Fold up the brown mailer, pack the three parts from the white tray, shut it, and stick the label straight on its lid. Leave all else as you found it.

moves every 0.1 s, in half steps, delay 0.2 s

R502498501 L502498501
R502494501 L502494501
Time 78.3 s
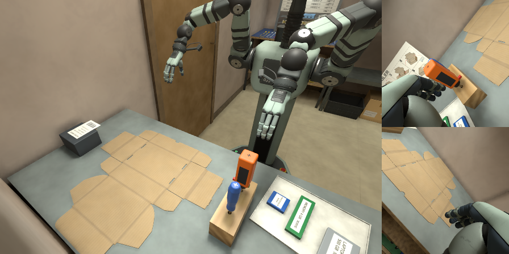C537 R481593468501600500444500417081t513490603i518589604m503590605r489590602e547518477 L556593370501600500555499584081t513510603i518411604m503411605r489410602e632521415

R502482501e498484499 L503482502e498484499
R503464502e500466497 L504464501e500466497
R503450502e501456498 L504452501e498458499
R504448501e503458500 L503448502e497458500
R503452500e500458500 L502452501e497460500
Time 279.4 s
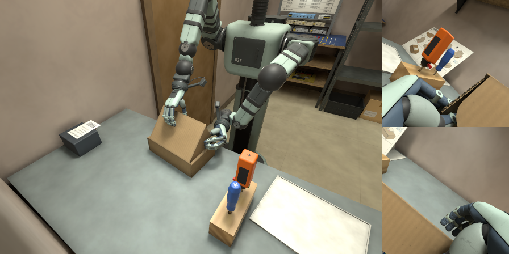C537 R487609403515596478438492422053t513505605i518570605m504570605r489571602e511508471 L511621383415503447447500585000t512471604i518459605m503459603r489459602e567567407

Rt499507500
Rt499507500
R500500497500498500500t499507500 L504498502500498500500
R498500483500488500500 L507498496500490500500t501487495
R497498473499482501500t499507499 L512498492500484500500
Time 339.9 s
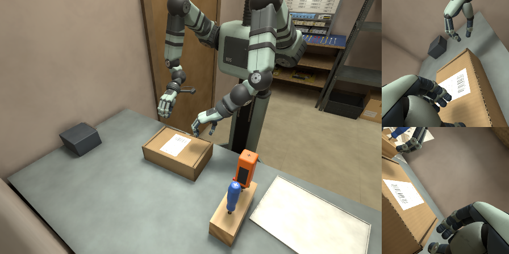C537 R470618428482589459472455415016t513525605i517554605m503554605r490553602e487520478 L513614390489599500599511499036t512485605i518436605m504436606r489436602e554513417

R445468525 L566480481500472507500
L526492494499490502500
hold
hold
hold
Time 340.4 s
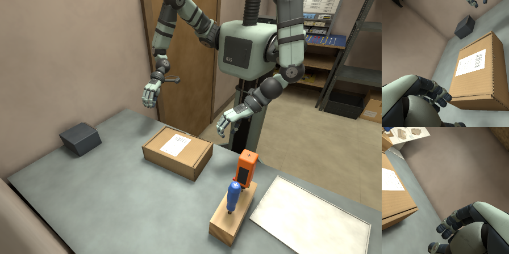C537 R455610433482590461477458412016t513525605i517554605m503554605r490553602e482514488 L530609384483598495595518526036t512485605i518436605m504436606r489436602e567506414

hold
hold
hold
hold
hold
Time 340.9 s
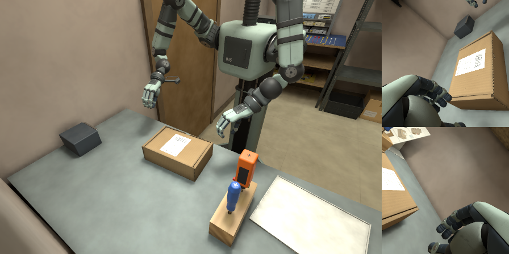C537 R455610433482590461476458412016t513525605i517554605m503554605r490553602e482514488 L530609384483599495595517526036t512485605i518436605m504436606r489436602e566506414

hold
hold
hold
hold
hold
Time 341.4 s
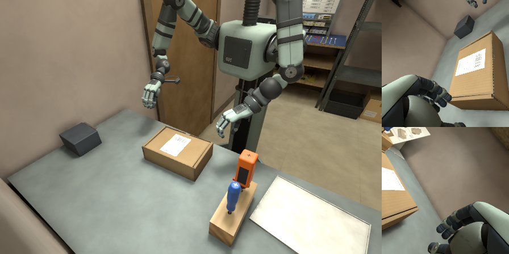C537 R455610433482590461476458412016t513525605i517554605m503554605r490553602e482514488 L530609384483599495595517526036t512485605i518436605m504436606r489436602e566506414

hold
hold
hold
hold
hold
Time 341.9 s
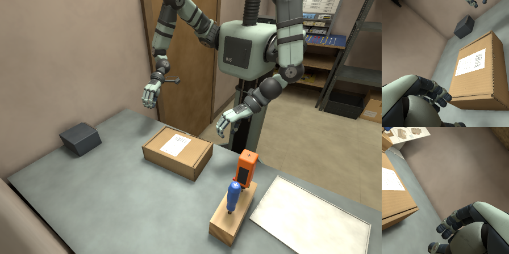C537 R455610433482590461476458412016t513525605i517554605m503554605r490553602e482514488 L530609384483599495595517526036t512485605i518436605m504436606r489436602e566506414

done
